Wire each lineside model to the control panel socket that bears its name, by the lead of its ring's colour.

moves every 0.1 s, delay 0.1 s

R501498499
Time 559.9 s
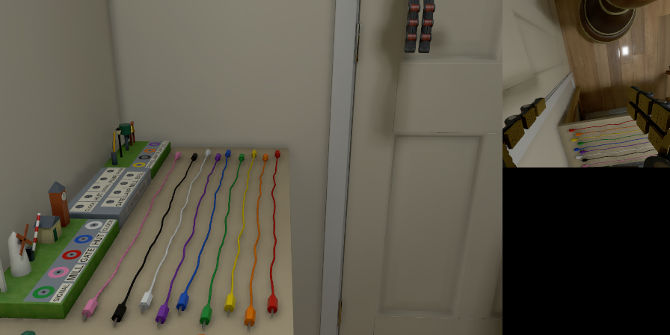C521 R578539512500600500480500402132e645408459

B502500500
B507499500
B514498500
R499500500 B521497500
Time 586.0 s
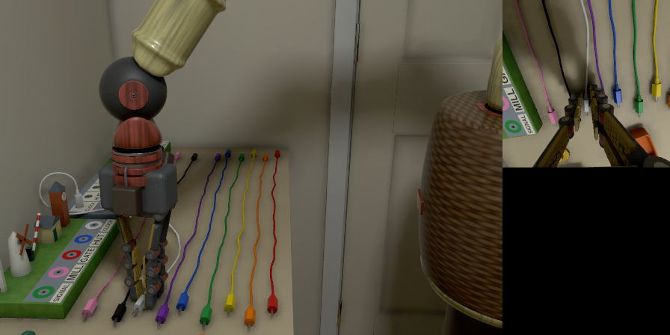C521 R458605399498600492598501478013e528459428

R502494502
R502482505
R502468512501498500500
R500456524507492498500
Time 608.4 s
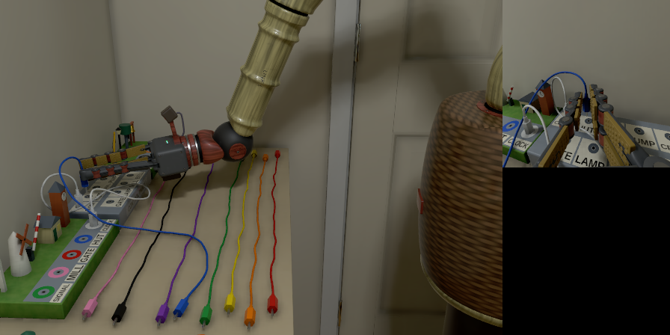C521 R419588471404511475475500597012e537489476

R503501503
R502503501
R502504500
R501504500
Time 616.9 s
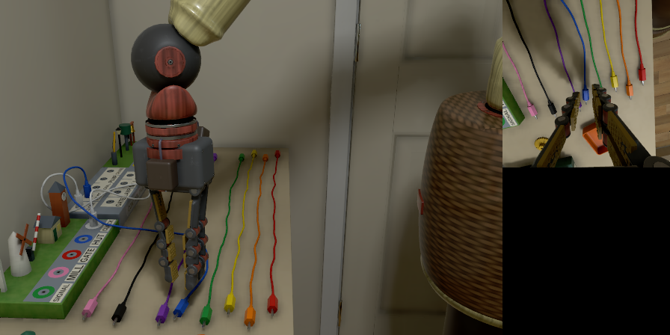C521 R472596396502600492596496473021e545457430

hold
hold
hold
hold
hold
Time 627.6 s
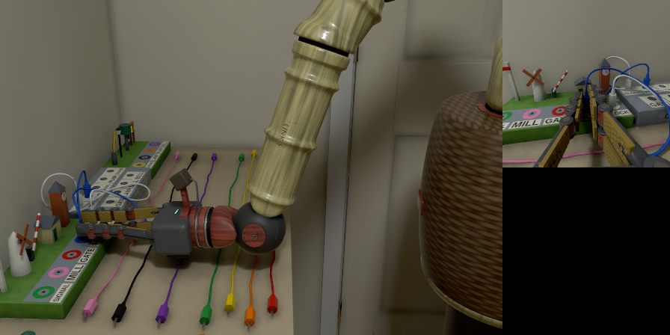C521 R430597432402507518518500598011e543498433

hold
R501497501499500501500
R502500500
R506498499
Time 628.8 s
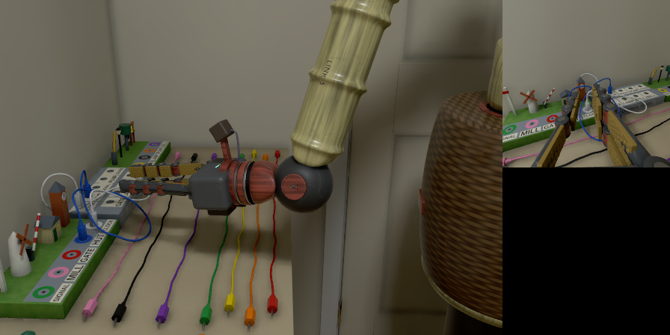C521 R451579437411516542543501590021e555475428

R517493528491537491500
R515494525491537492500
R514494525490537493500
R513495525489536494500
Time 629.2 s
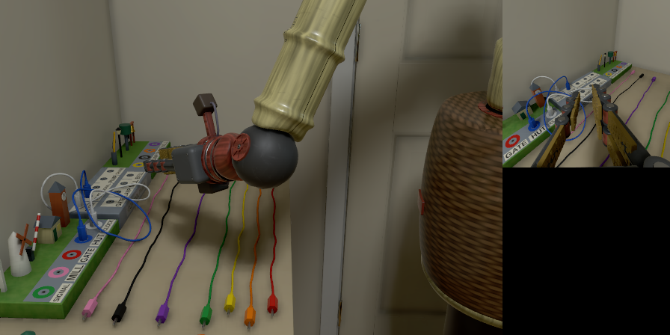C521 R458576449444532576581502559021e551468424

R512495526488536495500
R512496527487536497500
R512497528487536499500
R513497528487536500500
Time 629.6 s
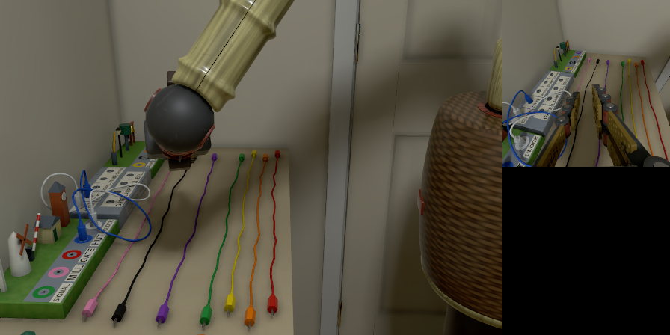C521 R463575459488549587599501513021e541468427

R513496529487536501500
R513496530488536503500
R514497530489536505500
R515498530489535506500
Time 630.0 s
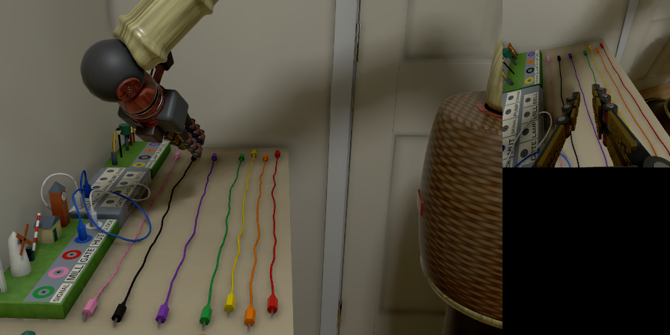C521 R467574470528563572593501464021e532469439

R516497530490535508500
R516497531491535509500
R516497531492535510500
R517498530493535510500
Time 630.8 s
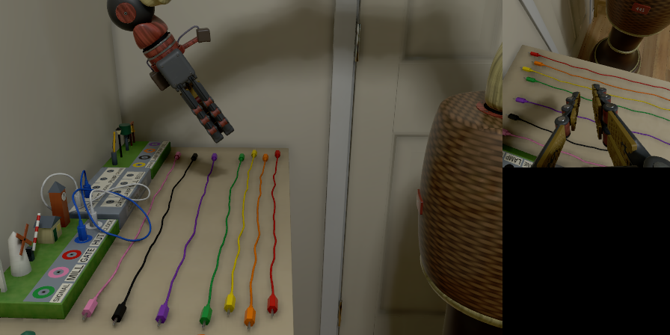C521 R479574494551586510520500402021e535462472

R519498528501534512500
R520499528502534512500
R520500527504534512500
R520500526505535511500
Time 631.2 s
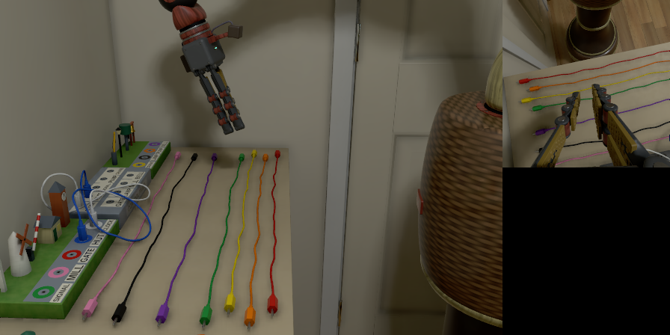C521 R487574506535593489471500404021e547453483

R519500525507535510500
R519501524508535509500
R519501524509534508500
R521502526510534507500
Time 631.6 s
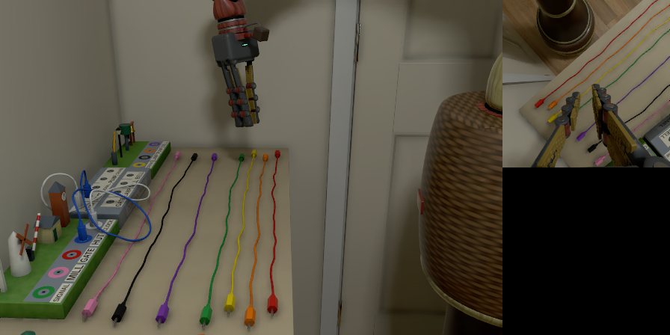C521 R494575517514598485428499430021e561446487

R522503529511534506500
R524507532512534504500
R527514538512534502500
R527524539511530501500
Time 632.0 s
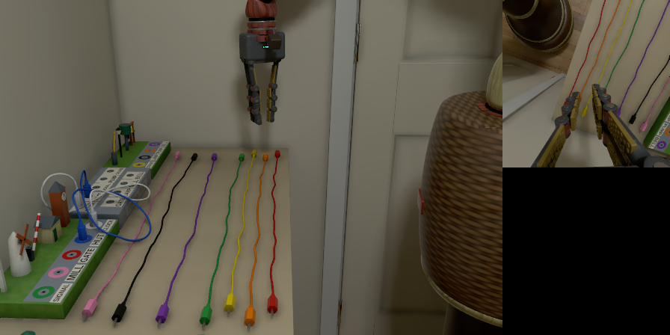C521 R503577529500600496404499472021e571442487

R521537531508521501500
R513544518505511500500
R506540507
R502528501
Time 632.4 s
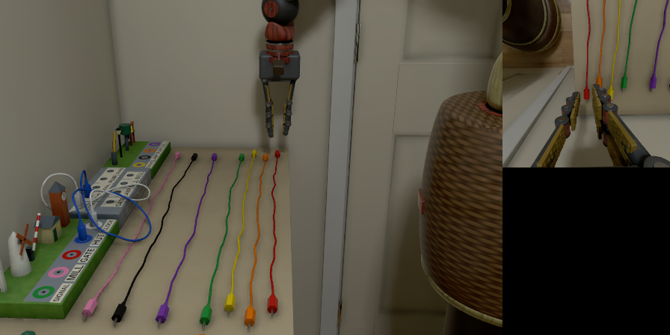C521 R511591542499600507400499504021e571448492

R500513499501500500500
R501503498
hold
hold
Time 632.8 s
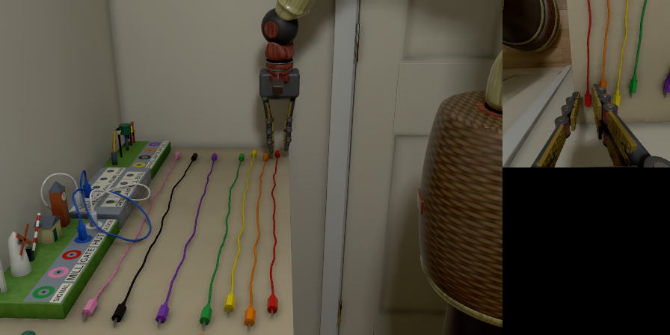C521 R512599542500600508400500506021e568452494

hold
hold
R500498498
R500498498
hold
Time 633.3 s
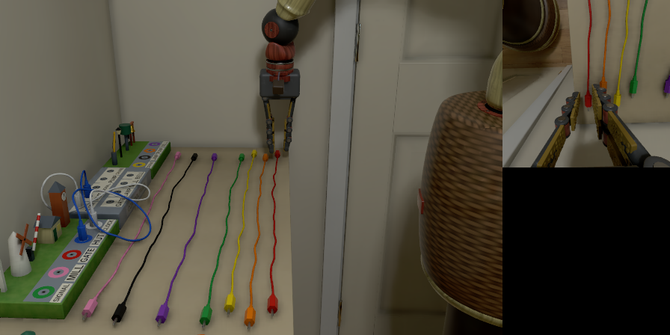C521 R512599542500600508400500505021e568452494

hold
hold
R500499502
R500500504
R501501504
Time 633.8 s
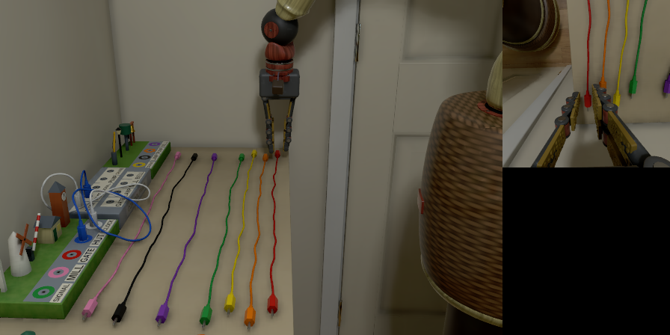C521 R511599542500600508400500505021e568452494

R501503502
R501504500
R501504499
R500504499
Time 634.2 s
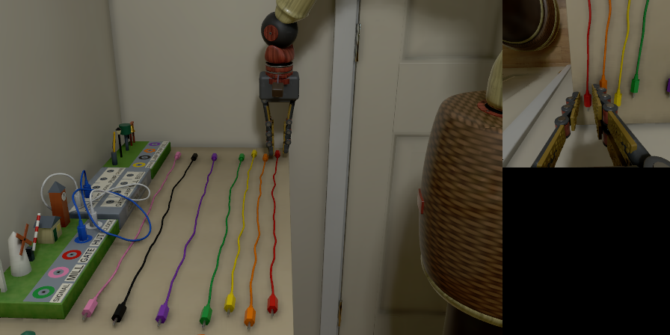C521 R511601543500600508400500505021e567454496

R500504499
R501504499
R501504499
R501504499
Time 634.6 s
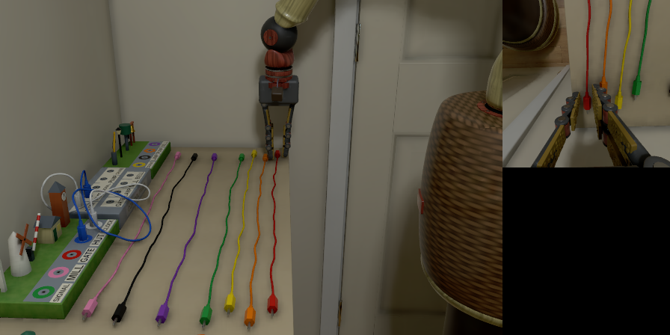C521 R511604543500600508400500505021e566455496

R501504499
R501504499
R501498499
hold
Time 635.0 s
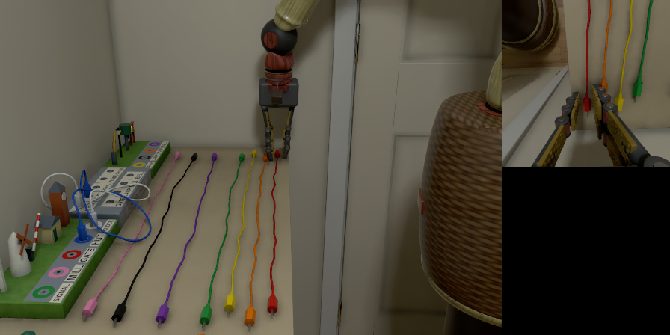C521 R511605543500600508400499505021e565456497

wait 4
R501498499500500500479
hold
hold
hold
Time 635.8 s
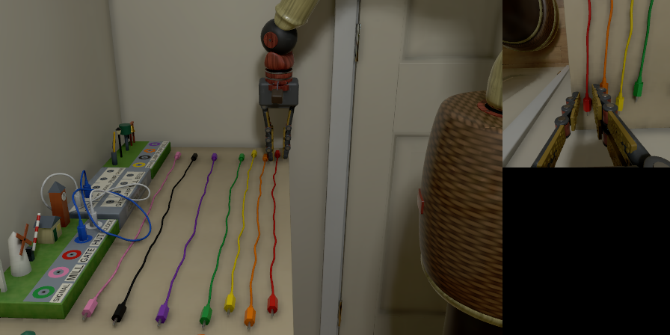C521 R511605543500600508400500505021e565456497

hold
hold
hold
hold
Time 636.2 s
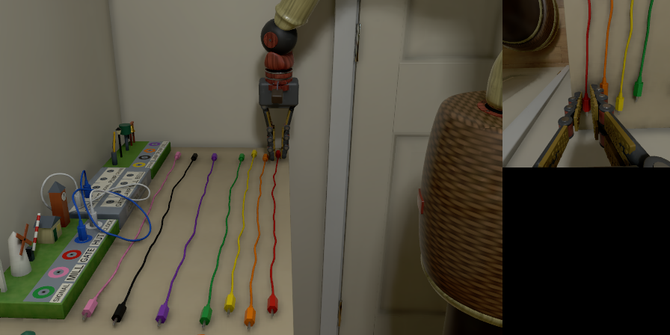C521 R511605543500600508400500505014e565456497

hold
hold
R501495498
R501483495
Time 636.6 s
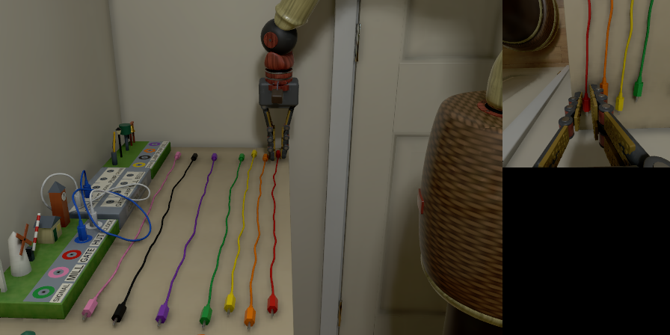C521 R511605543500600508400500505013e565456497

R497470489500501500500
R486457477497504500500
R474454466492507500500
R464459460485512502500
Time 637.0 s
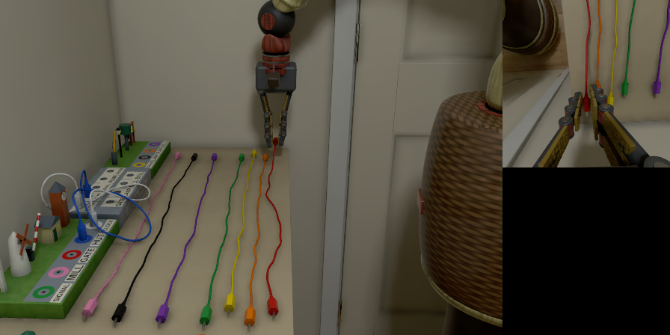C521 R508592537500600506400499509013e568449492

R460469459479516503500
R461477462476518506500
R464481466476519508500
R468483467477520510500
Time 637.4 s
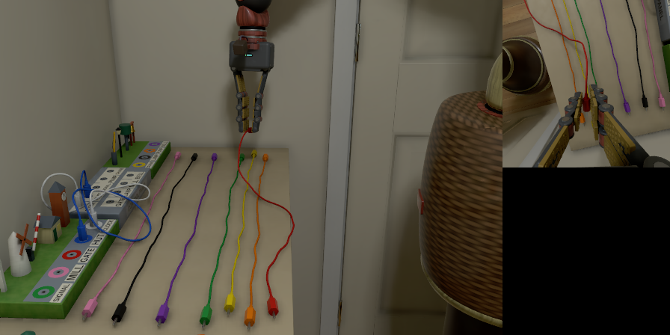C521 R492580521493598480405500530013e565446491

R470484467477520511500
R469486466478519512500
R468488465479519513500
R468489464480520515500
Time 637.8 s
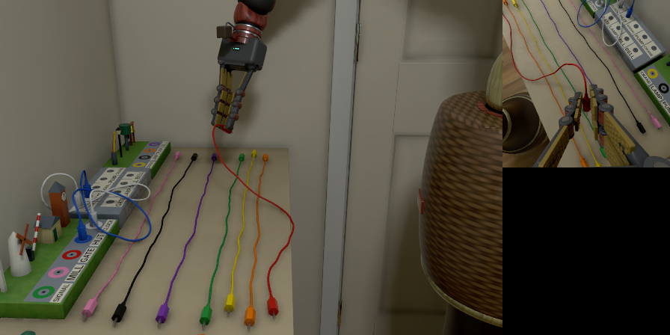C521 R479575508471585456416500554013e565447493

R469490464481520517500
R469491463482520518500
R468492463483520519500
R468494462485520520500
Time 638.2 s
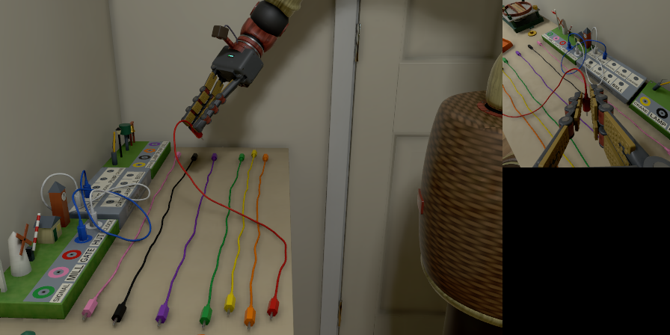C521 R466571493442563449434500575013e567451490

R468495462486519521500
R466496461488519521500e490528478
R464498462489519521500e476527479
R457506464492517519500
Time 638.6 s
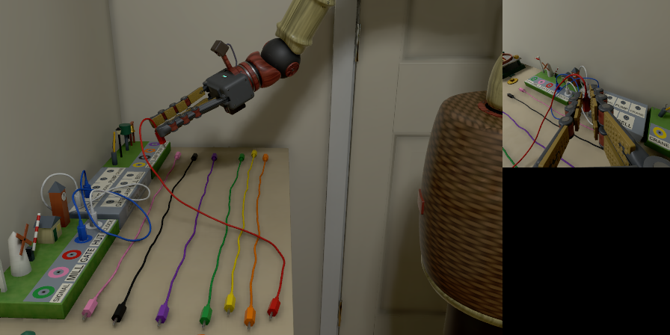C521 R452569478416534458456499590013e567460482

R452514468494515517500
R458527476496511512500
R471540486498507507500
R485540495499503504500e470543498
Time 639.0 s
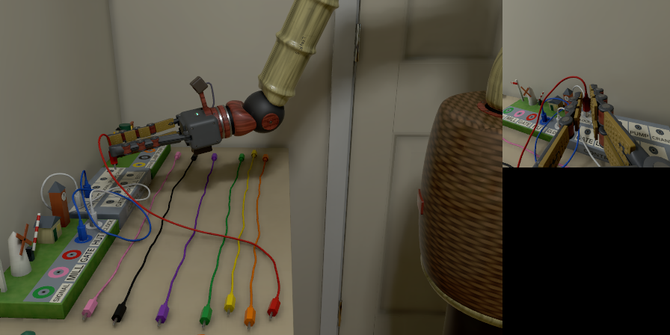C521 R434577466405513473472500596013e554476473

R494532499
R499518501
hold
hold
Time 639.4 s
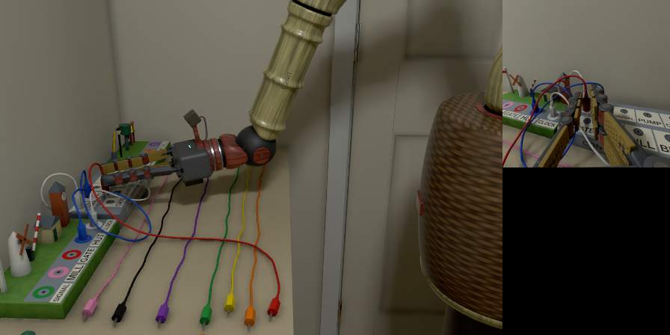C521 R431589465404510474474499596013e546489473

hold
hold
hold
hold
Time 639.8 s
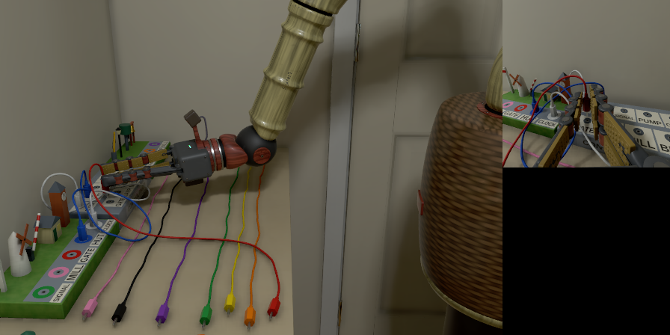C521 R431589465404511474474499596013e546489473

R501498502
hold
R501498502
hold
hold
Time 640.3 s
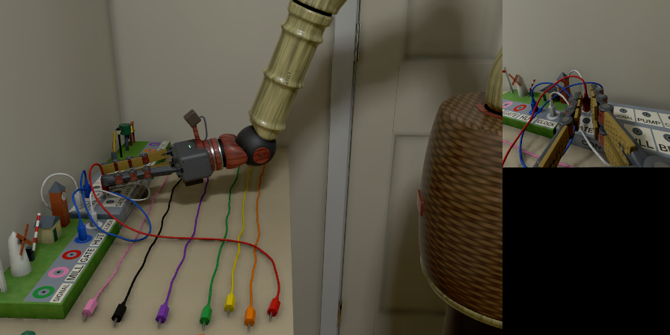C521 R431589465404511474474499597013e546489473

R502498500
R505498500
R506499500
R504500500
R502503500
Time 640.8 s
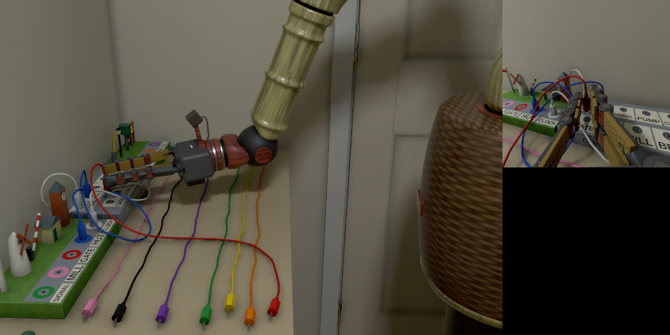C521 R432589465404511474474499597013e546489473

R501504501
R502504501
R502503501
R502503500
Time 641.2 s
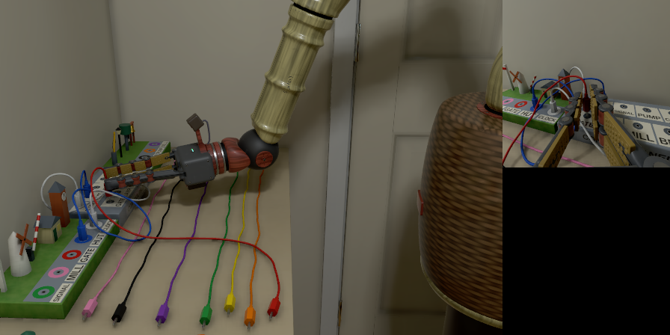C521 R432591465404511474474499596013e546490473

R502505500
R502505500
R503506500
R504507500
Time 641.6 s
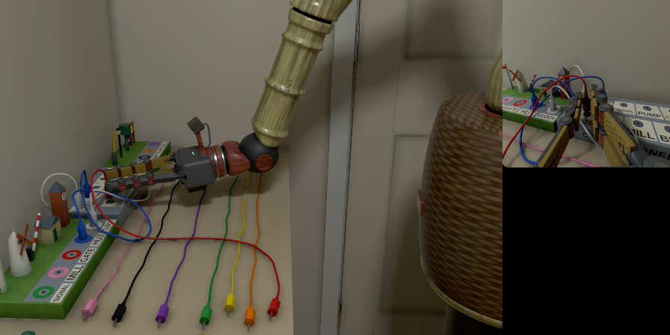C521 R432592465404510474474499597013e545492473

R505507500
R505508500
R506510500
R506511500
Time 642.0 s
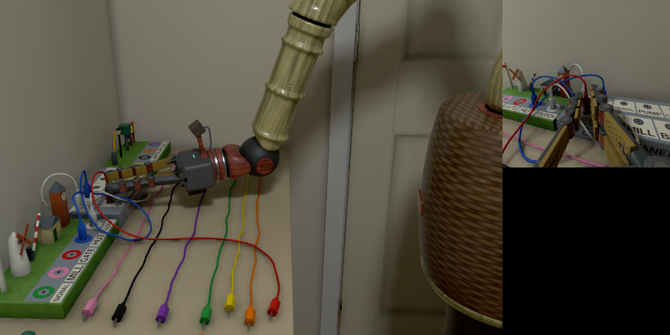C521 R432593465404508474474499597013e545494473

R507513499
R507513500
R507514499
R507514499
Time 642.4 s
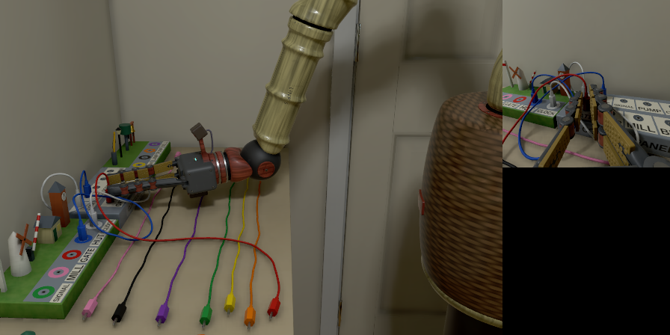C521 R433594465404508474474499597011e544495473

R508515499
R508516499
hold
hold
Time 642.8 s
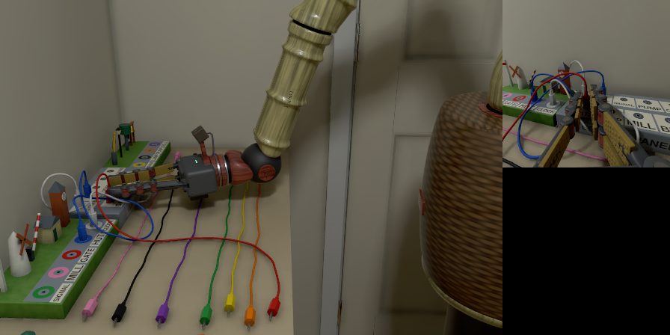C521 R433595465404507474474499597012e544497474

R507512498500500495500
hold
hold
R501498500500500500500
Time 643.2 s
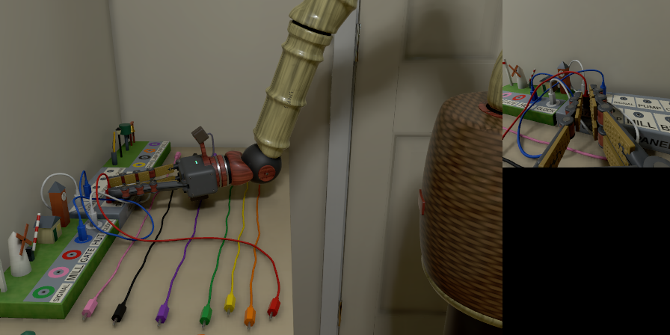C521 R433595465404507475474499597011e544497473

hold
hold
hold
R502497500
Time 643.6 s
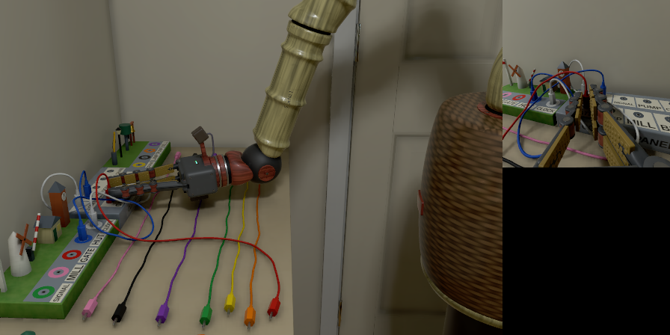C521 R433595465404507475474499597011e544496473

hold
hold
hold
hold
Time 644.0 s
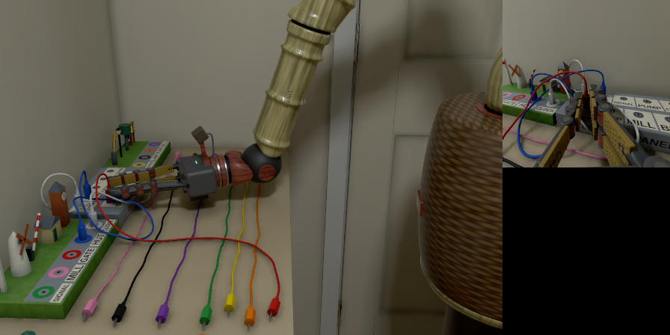C521 R433595465404507475475498597011e544496473

hold
hold
hold
R502498501500500500510
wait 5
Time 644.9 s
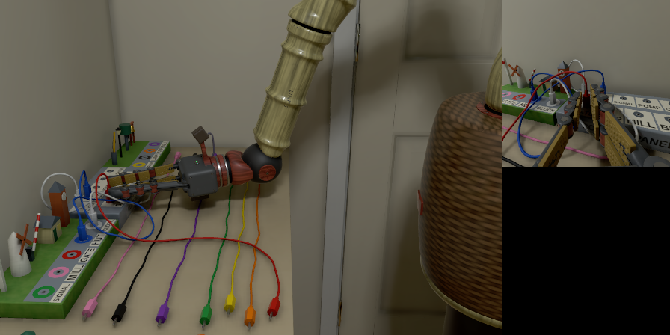C521 R433595465404507475475498597018e544496473

R501497501
R510493503500499497500
R523487506500499496500
R534470507500495496500
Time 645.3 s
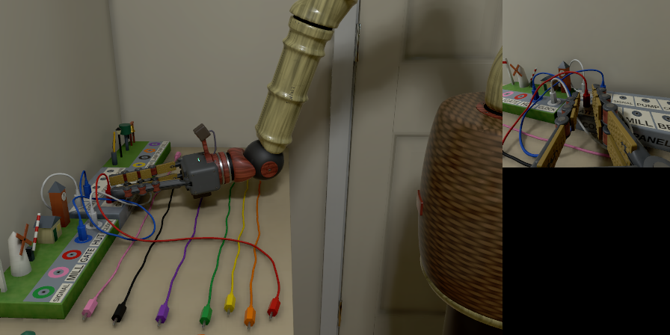C521 R435594466404510474474499597021e545494474

R540455503500488495500
R535454495502478493500
R531469485503469490500
R523484481505465489500
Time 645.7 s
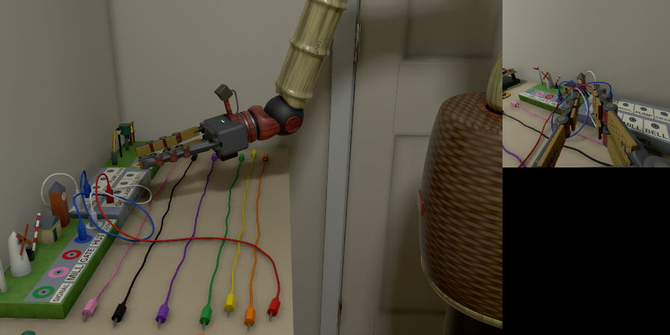C521 R450579465412518456455500589021e555475479

R518490482507463489500
R515492483508463491500
R514493485509463492500
R513494484510463493500
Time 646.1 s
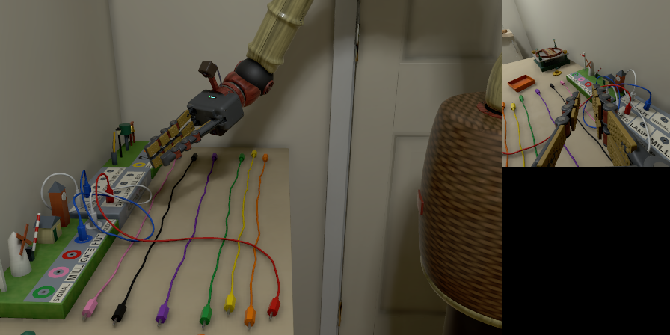C521 R457575458447535423418502557021e552467486

R512494483511463495500
R511495482512463496500
R511496480512463498500
R511496480512463500500
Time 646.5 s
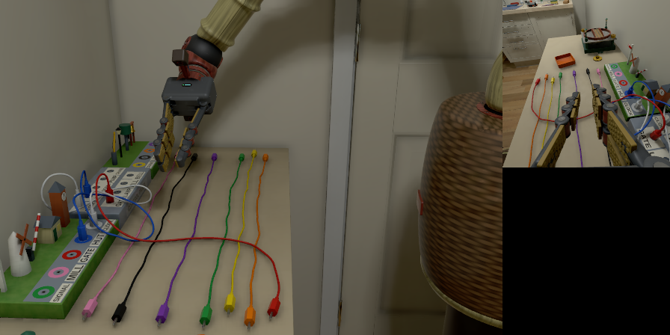C521 R461574451492550414401503510021e541468486

R512496479512463501500
R512496478512463503500
R513496477511463505500
R514496477510464506500
